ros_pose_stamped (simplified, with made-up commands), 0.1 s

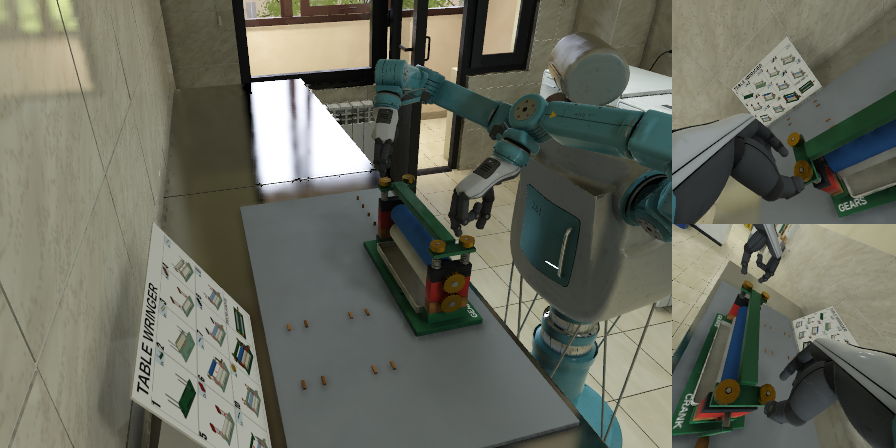R 511 -154 240, 1 1 -100, 54 84 1, 22, tips 15 21 124, 15 73 125, 6 43 74. L 452 152 240, 0 -1 -100, -97 -23 0, 22, tips 15 -21 125, 15 -73 126, 6 -43 72. Base. Camera 889 865 713, -21 -84 -50, -97 25 -2
right_pose: {position: {x: 0.5109, y: -0.1540, z: 0.2399}, orientation: {x: 0.281, y: 0.960, z: 0.004, w: 0.003}}
right_gripper: {position: 0.0220}
right_thumb: {thumb_x: 0.0148, thumb_y: 0.0211, thumb_z: 0.1241}
right_index: {index_x: 0.0151, index_y: 0.0730, index_z: 0.1251}
right_middle: {middle_x: 0.0061, middle_y: 0.0433, middle_z: 0.0740}
left_pose: {position: {x: 0.4520, y: 0.1521, z: 0.2396}, orientation: {x: 0.784, y: -0.621, z: 0.002, w: 0.002}}
left_gripper: {position: 0.0217}
left_thumb: {thumb_x: 0.0154, thumb_y: -0.0211, thumb_z: 0.1245}
left_index: {index_x: 0.0148, index_y: -0.0726, index_z: 0.1256}
left_middle: {middle_x: 0.0061, middle_y: -0.0429, middle_z: 0.0720}
base: {forward: 0.0000, left: 0.0000, turn_left: 0.000}

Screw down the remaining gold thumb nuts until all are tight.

right_pose: {position: {x: 0.5105, y: -0.1540, z: 0.2402}, orientation: {x: 0.281, y: 0.960, z: 0.004, w: 0.004}}
right_gripper: {position: 0.0222}
right_thumb: {thumb_x: 0.0143, thumb_y: 0.0211, thumb_z: 0.1240}
right_index: {index_x: 0.0150, index_y: 0.0725, index_z: 0.1251}
right_middle: {middle_x: 0.0061, middle_y: 0.0434, middle_z: 0.0743}
left_pose: {position: {x: 0.4529, y: 0.1518, z: 0.2396}, orientation: {x: 0.784, y: -0.621, z: 0.002, w: 0.002}}
left_gripper: {position: 0.0213}
left_thumb: {thumb_x: 0.0151, thumb_y: -0.0213, thumb_z: 0.1246}
left_index: {index_x: 0.0147, index_y: -0.0721, index_z: 0.1256}
left_middle: {middle_x: 0.0058, middle_y: -0.0436, middle_z: 0.0739}
base: {forward: -0.0001, left: 0.0000, turn_left: 0.000}
